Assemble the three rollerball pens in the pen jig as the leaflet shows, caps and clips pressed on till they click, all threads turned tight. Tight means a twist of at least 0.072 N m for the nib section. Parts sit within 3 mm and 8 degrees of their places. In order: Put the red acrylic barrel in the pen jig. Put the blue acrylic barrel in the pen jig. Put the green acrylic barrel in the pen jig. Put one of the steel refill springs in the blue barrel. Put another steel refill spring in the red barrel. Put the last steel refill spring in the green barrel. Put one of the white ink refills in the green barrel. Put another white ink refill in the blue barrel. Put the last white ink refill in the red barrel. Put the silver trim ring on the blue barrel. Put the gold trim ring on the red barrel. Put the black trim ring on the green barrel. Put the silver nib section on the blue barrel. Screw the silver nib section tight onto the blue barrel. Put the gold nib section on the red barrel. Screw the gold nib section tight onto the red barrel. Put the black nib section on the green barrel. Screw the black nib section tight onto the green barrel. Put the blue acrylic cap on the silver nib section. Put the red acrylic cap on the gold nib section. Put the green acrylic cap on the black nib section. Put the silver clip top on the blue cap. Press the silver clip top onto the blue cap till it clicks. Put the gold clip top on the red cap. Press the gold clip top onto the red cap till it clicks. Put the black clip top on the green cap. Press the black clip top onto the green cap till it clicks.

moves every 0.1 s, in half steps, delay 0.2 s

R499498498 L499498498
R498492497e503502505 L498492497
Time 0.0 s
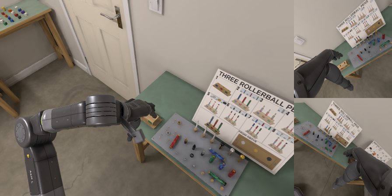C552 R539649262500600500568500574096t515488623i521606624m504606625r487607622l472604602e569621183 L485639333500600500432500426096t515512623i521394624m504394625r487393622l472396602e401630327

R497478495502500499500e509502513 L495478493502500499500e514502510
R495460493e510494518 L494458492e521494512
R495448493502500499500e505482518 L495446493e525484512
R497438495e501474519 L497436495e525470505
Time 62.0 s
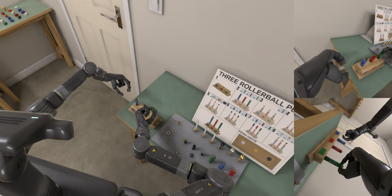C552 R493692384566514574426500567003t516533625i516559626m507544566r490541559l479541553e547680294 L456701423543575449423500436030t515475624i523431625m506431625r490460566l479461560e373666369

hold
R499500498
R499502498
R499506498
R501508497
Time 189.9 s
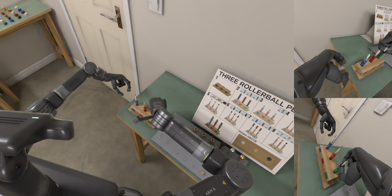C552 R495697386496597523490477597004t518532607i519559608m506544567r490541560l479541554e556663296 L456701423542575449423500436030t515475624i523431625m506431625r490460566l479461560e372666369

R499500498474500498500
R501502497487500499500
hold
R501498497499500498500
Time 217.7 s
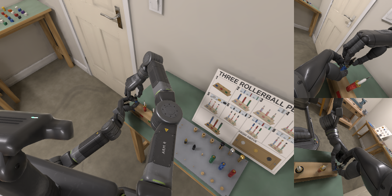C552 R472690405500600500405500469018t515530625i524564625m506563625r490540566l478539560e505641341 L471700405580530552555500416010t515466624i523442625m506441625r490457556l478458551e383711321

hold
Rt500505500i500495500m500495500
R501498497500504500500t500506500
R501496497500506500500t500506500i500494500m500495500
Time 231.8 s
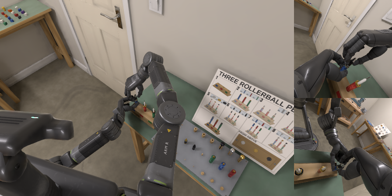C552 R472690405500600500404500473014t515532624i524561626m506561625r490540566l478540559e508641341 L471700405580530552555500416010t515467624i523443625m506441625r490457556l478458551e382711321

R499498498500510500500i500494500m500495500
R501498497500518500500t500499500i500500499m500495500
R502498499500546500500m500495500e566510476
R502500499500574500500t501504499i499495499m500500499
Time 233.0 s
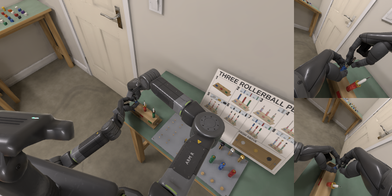C552 R472690405501600500437501578002t512536624i525555626m506552624r490540561l479540556e537639327 L471700405580530552555500416010t515467624i523442625m506441625r490457556l478458551e382711321

R497498499500598500500r500501497l500501498
R496498498500610500500
R497498499500620500500e428494547
R497498499499624498500t507511497i497491497r499501498l500501498
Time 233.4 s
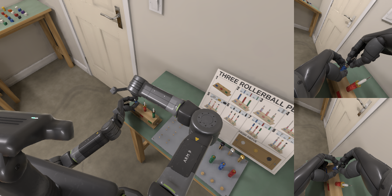C552 R472690405500600500494500600002t513536624i525555626m506552624r491540558l479541553e535636328 L471700405580530552555500416010t515466623i523442625m506441625r490457556l478458551e382710321

R497496499499624498500
R499496498499626498500e386508546
R499498498499626498500m500499500r500502499 Lt500493498i499506498
R498498497499624498500
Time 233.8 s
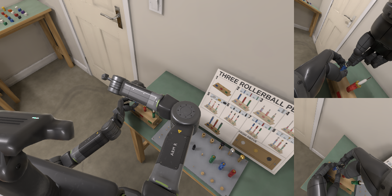C552 R472690405499600500568500573003t513535624i524555626m506551624r490541556l478542551e521637337 L471700405580530552555500416010t515466623i523442625m506441625r490457556l478458551e383711321

R497498495497616499500e378506523
R498498497497600499500
R499498496497586499500t508512496i498491496e392490506
R499498496497568499500
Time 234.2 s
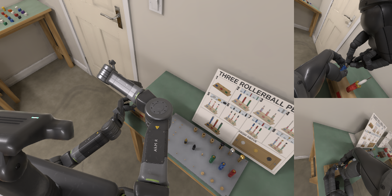C552 R472690405500600500600500504003t513535624i524555626m506551624r490543556l478542551e499639343 L471700405580530552555500416010t515466623i523441625m506441625r490457556l478458551e383711321

R499496496500540500500
R499498496500516500500
hold
Ri497489496
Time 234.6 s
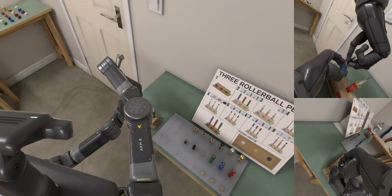C552 R472690405501600500594499467002t515536624i525556626m506551624r490543556l478542551e482638343 L471700405580530552555500416010t515466623i523441625m506441625r490457556l478458551e383710321

Rt505510497i497491496
R499496496498498501500t502504499i499496499m500499500
R499496496499496503500t500499500i500501500m500501500
R499496496499492503500t500499500i500501500
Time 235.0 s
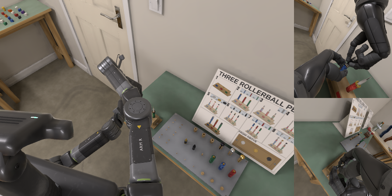C552 R472690405501600500594499466003t515536624i525556626m506551624r490543556l478542551e481638343 L471700405580530552555500416010t515466623i523441625m506441625r490457556l478458551e383710321

R502498496498488501500t501498500i500502500m500502500
R502498496498464501500t501498500i500502500m500503500e546490503
R501498497498438501500t501496500i500505500m500506500
R502496496498416501500t500496500i499506499m500512501r500499502l500500503
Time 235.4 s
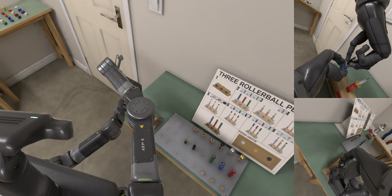C552 R472690405501600501596499473007t514533624i525558626m506553624r490543556l478542551e484638343 L471700405580530552555500416010t515466623i523441625m506441625r490457556l478458551e383710321

R501498494497402502500t500498500m500512501r500498506l501498505
R501498494498394501500i499502500r500498505l501497505e604476482
R501498497498390501500m500501500r500497504l501498504
R499498496498390501500i500499500m500498500r500498503l500500503
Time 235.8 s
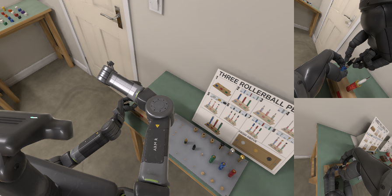C552 R472690405500600500596500529019t515530624i524564625m506565625r490541560l478541555e500635342 L471700405580530552555500416010t515467623i523442625m506441625r490457556l478458551e382710321

R501498497498390501500r500499503l500500502e596488463
R501498497500390500500l500500502
R501496497501392502500r500500502
R501496497499392503500r500501502e572504460
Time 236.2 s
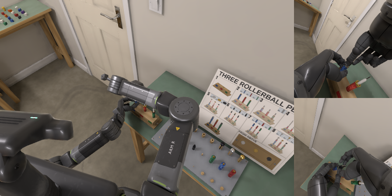C552 R472690405501600499552500586018t515530624i524563626m506564625r490539564l479539558e520631337 L471700405580530552555500416010t515467624i523443625m506441625r490457556l478458551e382710321

R501498497499392503500
R500498500501396502500e541498472
R500496500501406502500
R501494502501414502500
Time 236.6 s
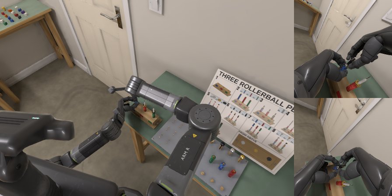C552 R472691405501600499483501598018t515530624i524563625m506564625r490540566l479539559e534631329 L471700405580530552555500416010t515467623i523443625m506441625r490457556l478458551e382711321

R500498500499434503500
R498498501499464503500
hold
R498496497500498500500
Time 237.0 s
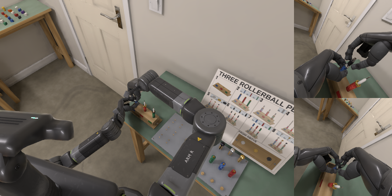C552 R472690405500600500437500577018t515530624i524563625m506564625r490540566l479539559e537634327 L471700405580530552555500416010t515467624i523443625m506441625r490457556l478458551e382710321

hold
R499498498
Rt500502500i500497500m500498500
R499498498500504500500t500505500i500495500m500496500
R499498498500506500500i500494500m500496500
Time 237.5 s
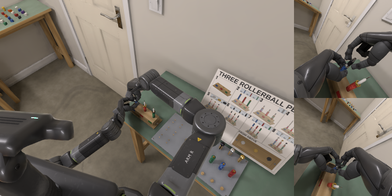C552 R472690405500600500435500576018t515530624i524563625m506564625r490540566l479539559e537635327 L471700405580530552555500416010t515467624i523443625m506441625r490457556l478458551e382711321

R501498497500508500500t500499500i500494500m500496500
R499498498500508500500t500498500i500494500m500496500
R499498498500510500500i499494500m500496500
R499498498500516500500m500495500
